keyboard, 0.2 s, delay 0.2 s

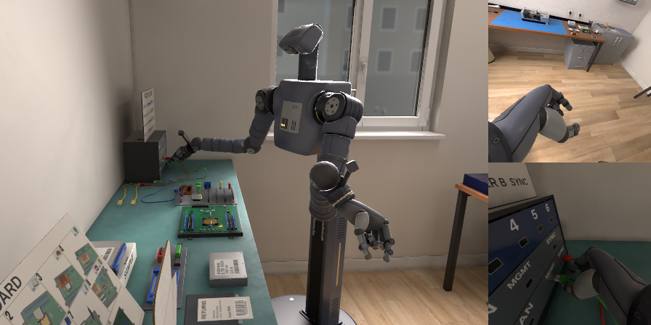R -406 519 2070, -73 68 -2, -8 -6 100, 1, tips 15 36 124, 16 59 126, 7 45 63, -10 44 55, -22 42 50. L 305 407 768, -2 70 -72, -97 -19 -16, 17, tips 15 -24 124, 15 -69 125, 6 -43 74, -9 -40 65, -22 -39 59. Base. Camera 577, 0 25 97, 100 -1 0

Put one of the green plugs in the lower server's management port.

R> a3 f1 x1 L> x1
